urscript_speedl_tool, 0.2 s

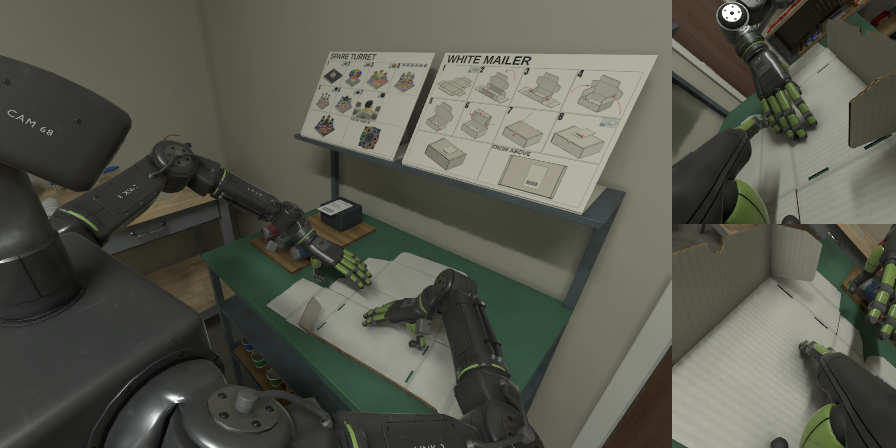R 146 625 550, 6 100 -2, -80 6 60, 96, tips 15 19 106, 26 140 100, 1 153 101, -17 145 97, -37 122 87. L -13 571 703, 21 98 -2, -86 19 47, 96, tips 16 -17 107, 26 -140 100, 4 -150 106, -17 -142 101, -37 -121 87. Base. Camera 1501, -1 48 88, 100 1 0

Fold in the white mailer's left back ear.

speedl(in_tool([0.000, 0.000, 0.000, 0.00, 0.00, 0.00]), a=5) # right
rq_move(0) # right
set_thumb([0.000, 0.000, 0.000]) # right
set_index([0.000, 0.000, 0.000]) # right
set_middle([0.000, 0.000, 0.000]) # right
set_ring([0.000, 0.000, 0.000]) # right
set_little([0.000, 0.000, 0.000]) # right
speedl(in_tool([-0.147, 0.062, 0.090, -0.26, -0.10, 0.44]), a=5) # left
rq_move(0) # left
set_thumb([0.000, 0.000, 0.000]) # left
set_index([0.000, 0.000, 0.000]) # left
set_middle([0.000, 0.000, 0.000]) # left
set_ring([0.000, 0.000, 0.000]) # left
set_little([0.000, 0.000, 0.000]) # left
set_base([0.000, 0.000, 0.00])
